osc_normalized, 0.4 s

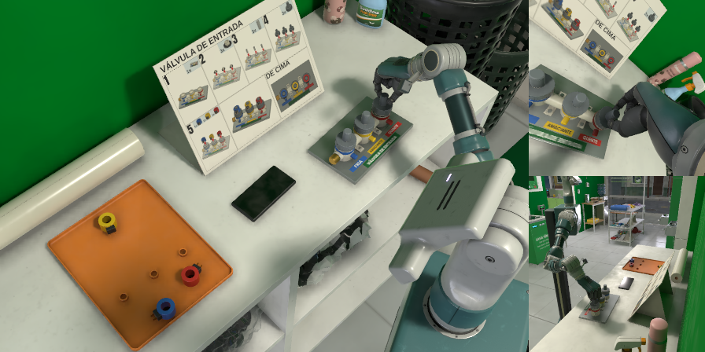R 296 -693 1009, 3 -2 -100, 92 -38 4, 7, tips 15 31 125, 15 62 126, 7 45 69, -10 42 62, -22 41 55. Base. Camera 147 392 2127, 23 -54 -81, -91 -41 1

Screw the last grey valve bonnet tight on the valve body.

[0.000, 0.000, 0.000, 0.000, 0.000, 0.000, 0.81, -0.074, 0.006, -0.003, 0.069, -0.007, -0.004, 0.000, 0.000, 0.000, 0.000, 0.000, 0.000, 0.000, 0.000, 0.000, 0.000, 0.000, 0.000]
